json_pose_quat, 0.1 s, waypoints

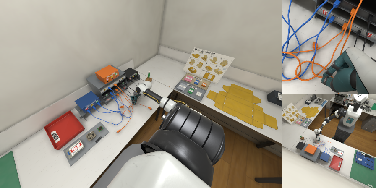R 412 -406 61, -19 30 -93, 98 7 -18, 0, tips 17 40 125, 18 51 126, 6 45 63, -10 41 57, -22 41 52. Base. Head -50 48. Camera 41 -66 748, 43 -51 -75, -77 -64 0
{"arm": {"position": [0.412, -0.406, 0.061], "rotation": [0.175, -0.681, -0.710, -0.045], "gripper": 0.000, "thumb": [0.017, 0.040, 0.125], "index": [0.018, 0.051, 0.126], "middle": [0.006, 0.045, 0.063], "ring": [-0.010, 0.041, 0.057], "little": [-0.022, 0.041, 0.052]}, "base": [0.000, 0.000, 0.000], "head": [-0.871, 0.838]}

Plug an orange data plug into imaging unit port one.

{"arm": {"thumb": [0.015, 0.037, 0.123], "index": [0.016, 0.057, 0.125], "middle": [0.006, 0.043, 0.071], "ring": [-0.010, 0.041, 0.061], "little": [-0.021, 0.040, 0.055]}, "head": [-0.868, 0.839]}
